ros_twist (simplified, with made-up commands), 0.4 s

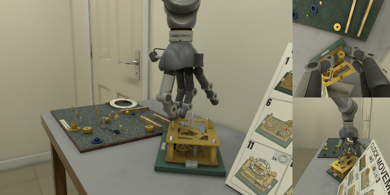R 631 76 88, 0 0 -100, 97 26 0, 15, tips 0 -21 176, 30 16 178, 0 17 178, -30 124 157. Base. Camera 267 -438 267, 45 86 -22, 89 -46 1

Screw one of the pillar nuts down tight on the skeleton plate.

twist: {linear: {x: 0.000, y: 0.000, z: 0.000}, angular: {x: 0.00, y: 0.00, z: 0.00}}
gripper: {position: 0.016}
thumb: {thumb_x: 0.000, thumb_y: -0.007, thumb_z: 0.000}
index: {index_x: 0.000, index_y: -0.015, index_z: 0.000}
middle: {middle_x: 0.000, middle_y: 0.005, middle_z: 0.000}
ring: {ring_x: 0.000, ring_y: 0.000, ring_z: 0.000}
cmd_vel: {linear: {x: 0.000, y: 0.000}, angular: {z: 0.000}}
